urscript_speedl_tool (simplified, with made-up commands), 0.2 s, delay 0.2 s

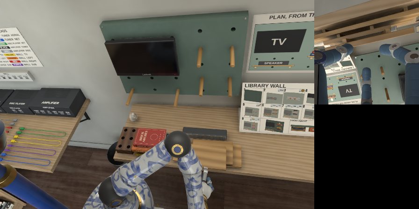R 33 1081 493, 19 42 89, -64 -63 43, 52, tips 0 -35 146, 29 17 146, -29 17 146. Base. Camera 1186, -13 73 67, 98 18 0

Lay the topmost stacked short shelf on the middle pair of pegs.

speedl(in_tool([0.029, -0.020, 0.014, -0.38, -0.51, -0.38]), a=5)
rq_move(155)
set_thumb([0.000, 0.000, 0.000])
set_index([0.000, 0.000, 0.000])
set_middle([0.000, 0.000, 0.000])
set_base([0.000, 0.000, 0.00])
